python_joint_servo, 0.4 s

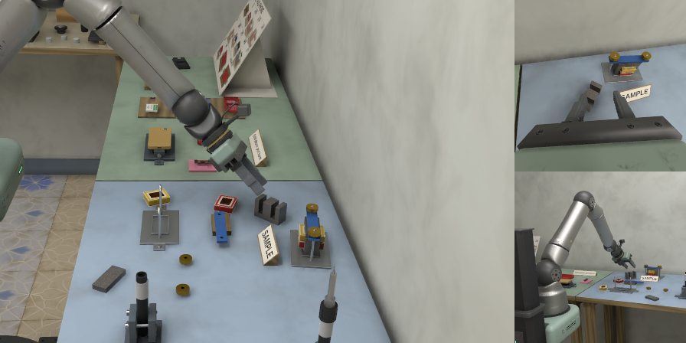R joints 16 36 10 104 71 -17 102, 700 -134 89, 67 -29 -69, -22 -96 19, 48. Torso joints 501. Base. Camera 521 -1329 746, 13 88 -46, 99 -11 6
arm.servo_j([0.272, 0.624, 0.177, 1.810, 1.234, -0.291, 1.778])
arm.gripper.move(0.048)
torso.move(0.501)
base.move(0.000, 0.000, 0.000)

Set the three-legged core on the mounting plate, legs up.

arm.servo_j([0.229, 0.680, 0.233, 1.781, 1.203, -0.554, 2.094])
arm.gripper.move(0.051)
